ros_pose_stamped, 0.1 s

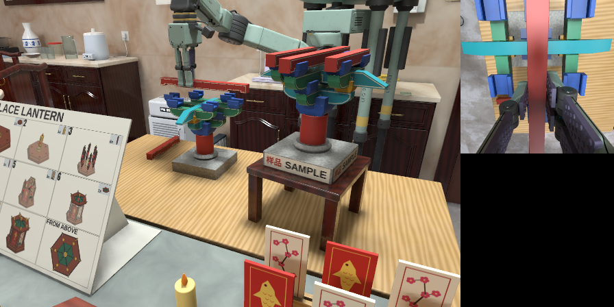R 813 -58 267, 0 0 -100, 94 35 0, 19. Base. Camera 1338 696 421, -62 -68 -39, -74 68 -2
pose: {position: {x: 0.8127, y: -0.0576, z: 0.2669}, orientation: {x: 0.570, y: 0.822, z: -0.001, w: 0.002}}
gripper: {position: 0.0194}
base: {forward: 0.0000, left: 0.0000, turn_left: 0.000}

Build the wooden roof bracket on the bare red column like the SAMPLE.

pose: {position: {x: 0.8120, y: -0.0565, z: 0.2559}, orientation: {x: 0.564, y: 0.826, z: 0.000, w: 0.000}}
gripper: {position: 0.0100}
